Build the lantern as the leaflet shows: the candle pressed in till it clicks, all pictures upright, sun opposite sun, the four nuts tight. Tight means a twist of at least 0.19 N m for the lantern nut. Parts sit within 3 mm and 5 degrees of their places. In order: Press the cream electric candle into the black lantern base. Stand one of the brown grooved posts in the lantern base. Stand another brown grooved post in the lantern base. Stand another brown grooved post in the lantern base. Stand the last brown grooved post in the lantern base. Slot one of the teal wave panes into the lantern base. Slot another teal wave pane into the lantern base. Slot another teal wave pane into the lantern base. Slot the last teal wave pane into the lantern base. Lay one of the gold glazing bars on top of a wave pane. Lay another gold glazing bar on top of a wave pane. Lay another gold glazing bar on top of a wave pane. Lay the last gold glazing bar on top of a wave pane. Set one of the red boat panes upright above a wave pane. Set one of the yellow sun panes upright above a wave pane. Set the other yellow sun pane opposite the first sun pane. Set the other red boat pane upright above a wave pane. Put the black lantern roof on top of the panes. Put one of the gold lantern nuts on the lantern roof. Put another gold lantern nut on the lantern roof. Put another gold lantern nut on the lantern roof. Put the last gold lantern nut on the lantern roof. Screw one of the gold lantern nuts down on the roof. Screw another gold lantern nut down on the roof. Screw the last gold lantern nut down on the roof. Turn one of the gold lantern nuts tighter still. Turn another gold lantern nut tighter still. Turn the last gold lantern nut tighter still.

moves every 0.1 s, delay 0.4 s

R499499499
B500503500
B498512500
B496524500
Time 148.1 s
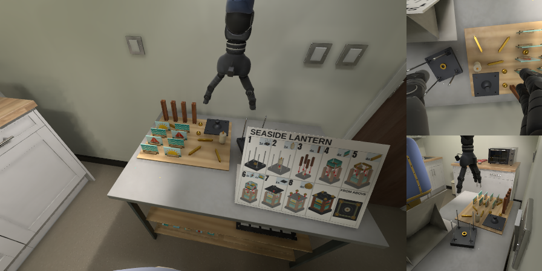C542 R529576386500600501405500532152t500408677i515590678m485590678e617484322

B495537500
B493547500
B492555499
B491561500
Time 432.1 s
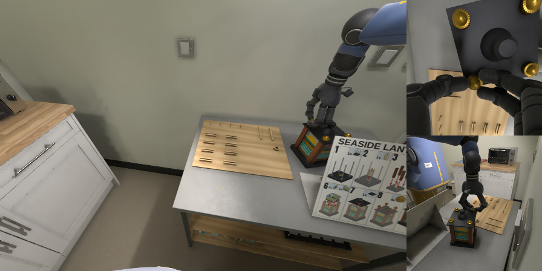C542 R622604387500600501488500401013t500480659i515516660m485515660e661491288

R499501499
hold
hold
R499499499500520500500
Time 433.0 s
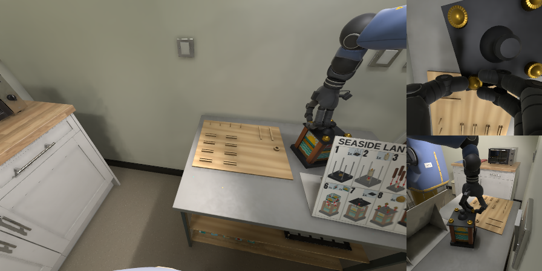C542 R622606388500600500469500405013t500480659i515515660m485515660e663494288

R499499499500550500500e504512502
R499499499499548500500
R499499499499532500500
R499499499500513500500
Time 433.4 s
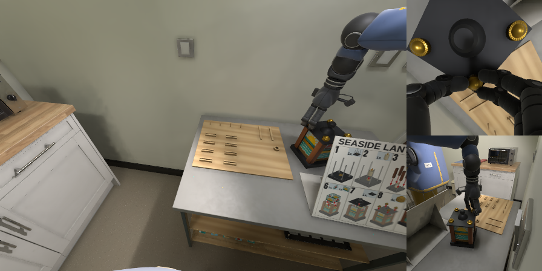C542 R622606387499600501409500458013t500480659i515515660m485515660e665499288

hold
hold
Rt500503498i500498499m500497499
Rt500501500i500499500m500499500
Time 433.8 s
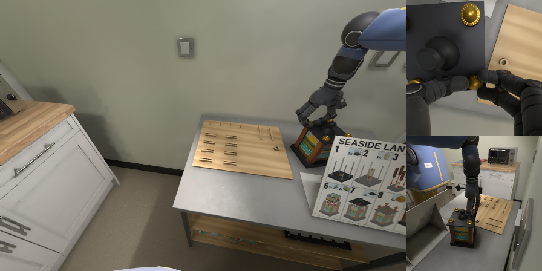C542 R622606387499600500400499503013t500480659i515515660m485515660e666502289

Rt500499500i500501500m500501500
Rt500498500i500502500m500502500
Rt500497500i500504500m500504500
Rt500495500i500505500m500505500
Rt500494500i500509500m500509500
Ri500507500m500507500
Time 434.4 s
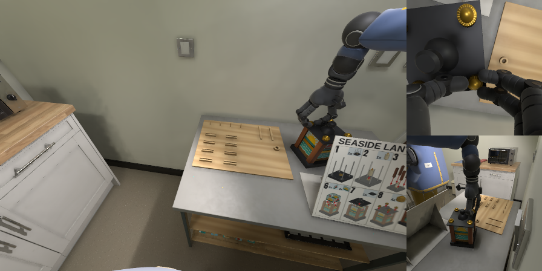C542 R623606387499600501400499503015t500479659i515516660m485516660e666502289

Rt500498499
hold
hold
hold
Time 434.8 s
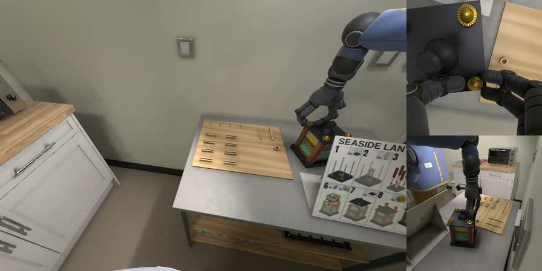C542 R622606387499600501400499503029t500473659i515524660m485524660e666502289

hold
R499494499e498495500
R499489499e495487499
R498478499e489474497
R498470499e484465495
R498464500e485467494
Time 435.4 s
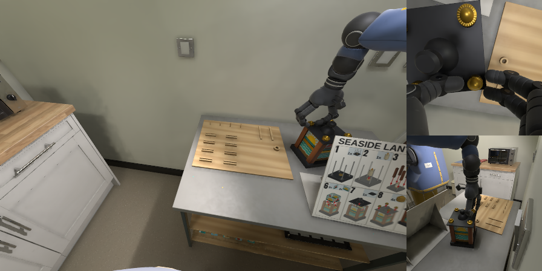C542 R623605387499600501400499503031t500472658i515526660m485526660e666501288

R499464500e487472495
R500473500e489478496
R499482500e490483498
R498492499e494492501
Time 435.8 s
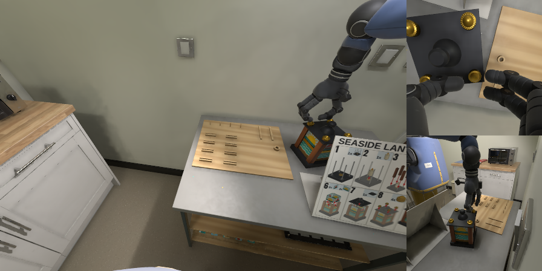C542 R622593387499600501400499503031t500472658i515526660m485526660e661488286

hold
R499499499
hold
hold
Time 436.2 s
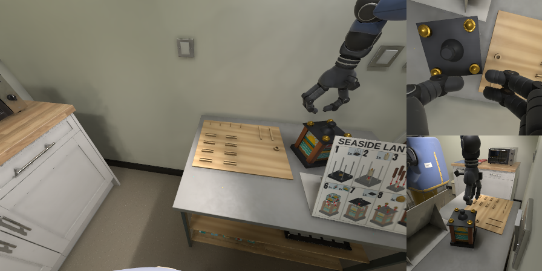C542 R622587387499600501400499503031t500472658i515526660m485526660e657480284

Rt500494507i500506506m500506506
Rt500478517i500525517m500525517
Rt500456520i500548519m500548519
Rt500447510i500553510m500553510
Rt500460501i500534502m500534502
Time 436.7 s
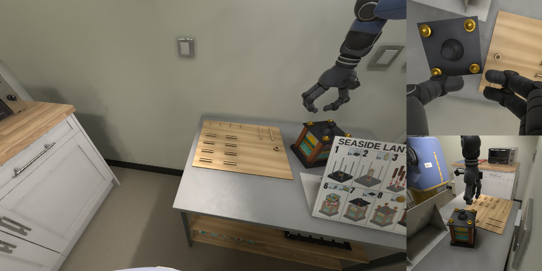C542 R622587387499600501400499503032t500472659i515526660m485526660e657480284

Rt500479497i500515498m500515498
Ri500508498m500508498
hold
Rt500503500i500499499m500498499
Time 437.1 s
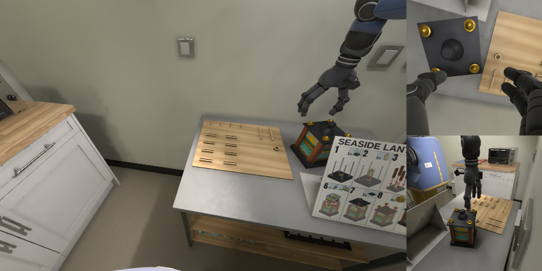C542 R622587387499600501400499503135t500421679i515579680m485579680e657480284

R499498499500497500500t500512500i500489500m500488500
R499498499500494500500t500512500i500488500m500488500
R498499499500489500500t500510499i500489499m500489499
R498499499500485500500t500507499i500489499m500489499
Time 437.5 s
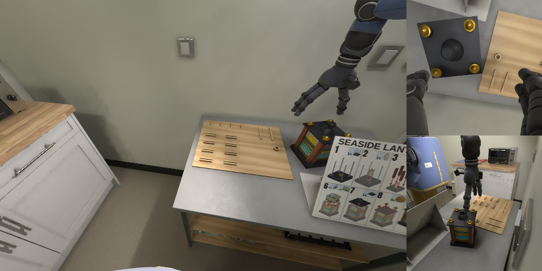C542 R622587387499600501400499503152t500410677i515589678m485589678e657480284

R498498499500480500500t500506500i500489500m500489500
R498498500501476499500t500506500i500488500m500487500e495495501
R498499500501471499500t500507500i500487500m500487500
R498499499500467500500t500508500i500488500m500488500
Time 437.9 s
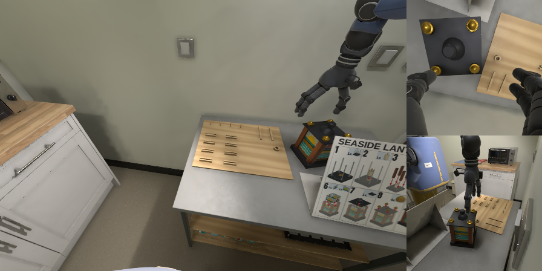C542 R622587387499600500400499491129t500423677i515575678m485574678e657479284

R499499499500465500500t500508500i500488500m500487500e494493501
R499499500501465500500t500509500i500488500m500488500
R498498500501465500500t500509500i500488500m500488500e498498501
R498499499500465500500t500510500i500488500m500488500e503506502
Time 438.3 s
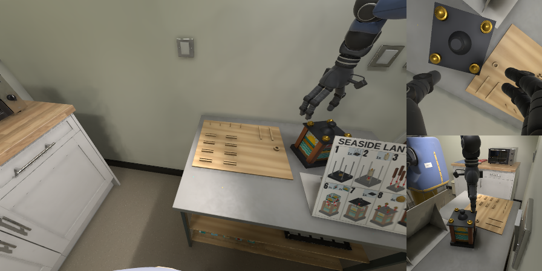C542 R622587387499600501411500455105t500431677i515559678m485558678e654476284

R499499499500464500500t500510500i500488500m500488500
R499499499500464500500t500510500i500488500m500488500
R498498499501464500500t500512500i500488500m500488500e502505502
R497499499501464499500t500512500i500488500m500488500
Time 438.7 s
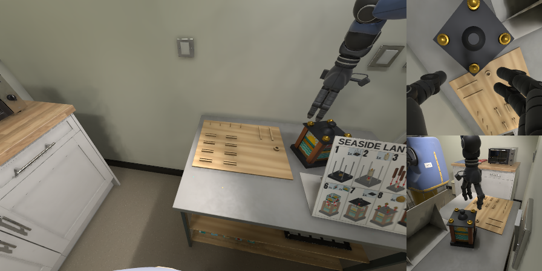C542 R622587387499600501444500417080t500442677i515545678m485544678e653475284

R499500499500465500500t500512500i500490500m500495500
R499498500500465500500t500512500i500495500m500495500e497498503
R498499500500464500500t500513500i500497500e505508503
R498499500501464500500t500505500i500499500m500499500
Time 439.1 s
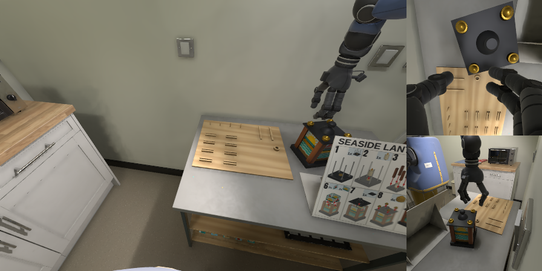C542 R622587387500600501500501400048t500457677i515529678m485528678e653474284

R499500499500464500500t500504498i500495499m500495499
R498498499500465499500t500503500i500499500m500499500
R497498499500465499500t500505499i500497499m500497499e503507503
R498498499500464500500t500511497i500494498m500494498
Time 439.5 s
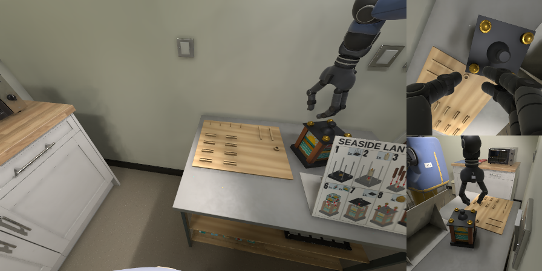C542 R622588387500600500545501410030t500471677i515523678m485523678e653475284

R500500499500464501500t500501500i500502500m500501500
R499499500500465500500t500501500i500500501m500499500
R497499499500468500500t500497502i500504501m500504501e502505503
R497498499500472500500i500502501m500503501e506510503
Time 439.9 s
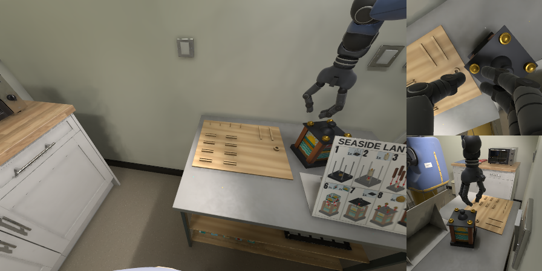C542 R622588387500600500583500444023t500475676i515520677m485521677e653475284

R499499499500477500500
R500499500501482500500
R498498500501486500500
R498499499500490500500
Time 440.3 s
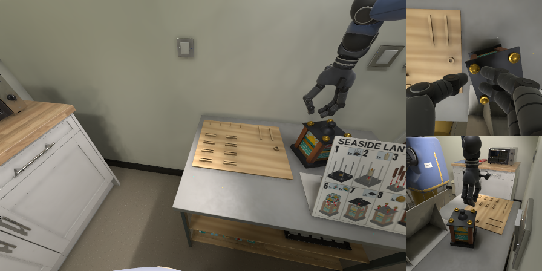C542 R622588387500600500599500490021t500477676i515521678m485521677e653475284

R498502499
R499507499500498500500
R499510499
R499511499
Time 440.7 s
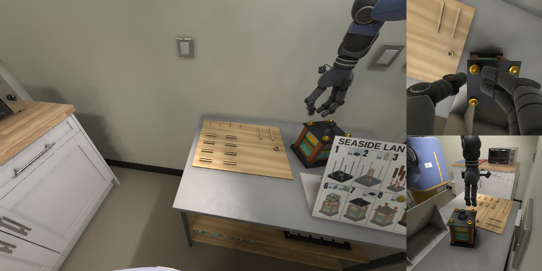C542 R622588388500600501599500515023t500476676i515522678m485522678e652474284

R499510499
R498508499
R498505499
hold
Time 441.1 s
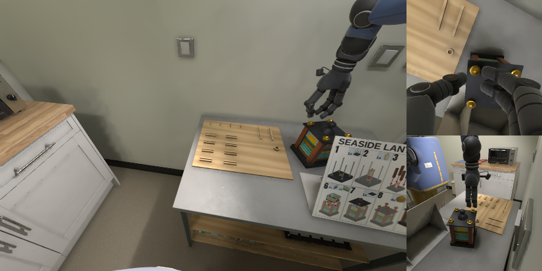C542 R622592387500600501598500518023t500476676i515522678m485522678e653476285

hold
hold
hold
R499504500
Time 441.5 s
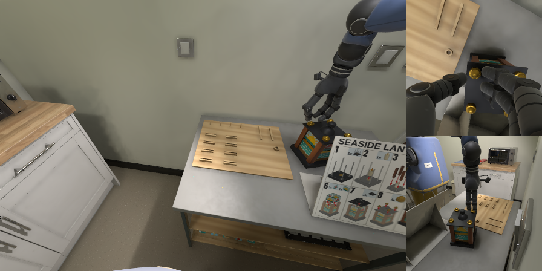C542 R622595387500600501598500518023t500476676i515522678m485522678e654478286

R499509500
R499512499500501499500
R499511499
R498507499
hold
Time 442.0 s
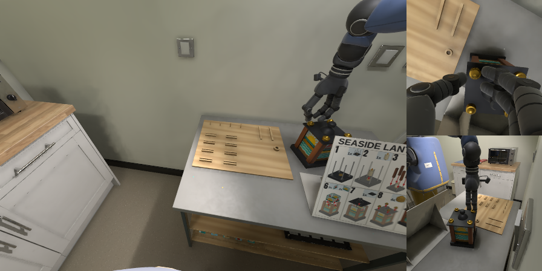C542 R622597388500600501598500518023t500476676i515522678m485522678e655479286

hold
hold
Rt500505500i500495500m500496500
hold
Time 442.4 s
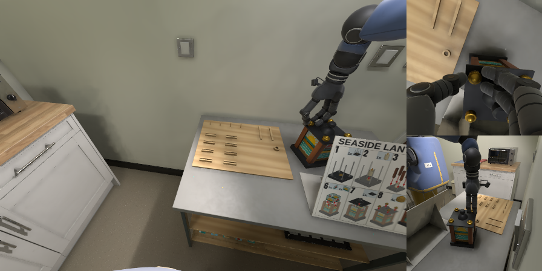C542 R622601387501600501598499517023t500476676i515522678m485522678e655480287

Rt500505500i500495500m500495500
Rt500499500i500495500m500495500
Rt500499500i500495500m500495500
Rt500502500i500499500m500499500
Rt500507498i500498498m500499499
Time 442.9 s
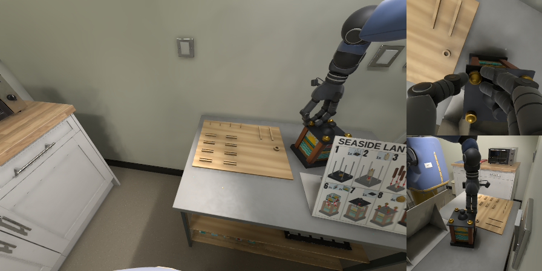C542 R622601387501600501598499517016t500480677i515518678m485519678e655480287

Rt500510497i500495498m500496498
Rt500511496i500493497m500494497
hold
R499499499500511500500i500492497m500494498
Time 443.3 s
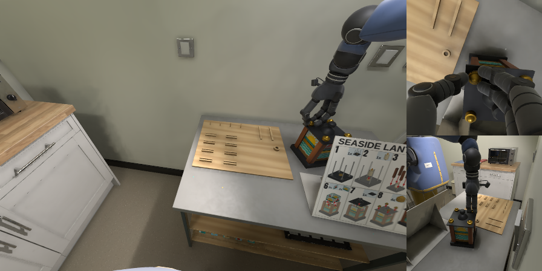C542 R622601388501600501599499517014t500479677i515516679m485517678e655480287

R499499500500530500500e504509503
R500499500500545500500
R499499500500551500500
R499499500500552500500
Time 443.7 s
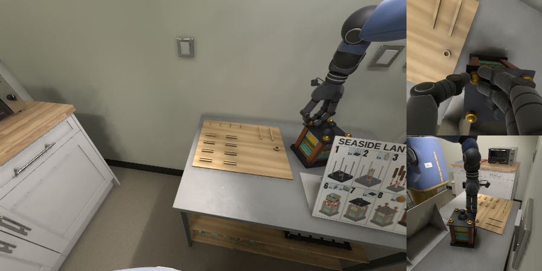C542 R622601387501600501599499512011t500482676i515515678m485516677e655481287

R499500500500551500500t500505498i500498499m500499500e507515503
R499500500500551500500t500504499i500499500
R499500499500551500500
R499500499500551500500e507515503
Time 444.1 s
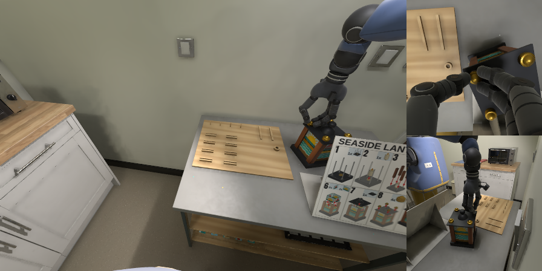C542 R622601388500600501589500454009t500483676i515513677m485515677e659486288

R499500499500551500500t500503499
R499501499500552500500
R499500499500552500500e505513503
R499500499499551500500
